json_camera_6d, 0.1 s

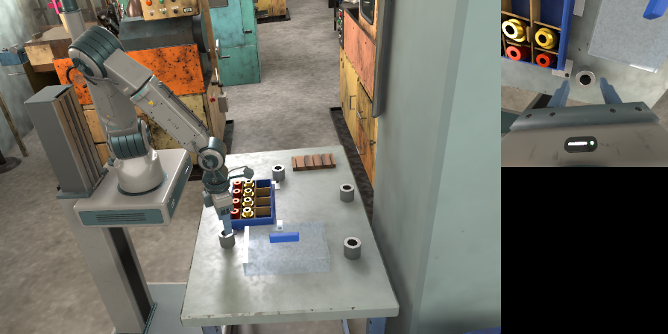R -72 156 1145, 12 84 52, 31 47 -83, 59. Base. Camera 796, -11 -85 -52
{"arm": {"position": [-0.072, 0.156, 1.145], "rotation": [0.943, -0.258, 0.208, 0.311, 0.469, -0.827], "gripper": 0.059}, "base": [0.000, 0.000, 0.000]}

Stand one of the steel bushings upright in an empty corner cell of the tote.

{"arm": {"position": [-0.071, 0.160, 1.145], "rotation": [0.944, -0.251, 0.215, 0.312, 0.466, -0.828], "gripper": 0.059}, "base": [0.000, 0.000, 0.000]}
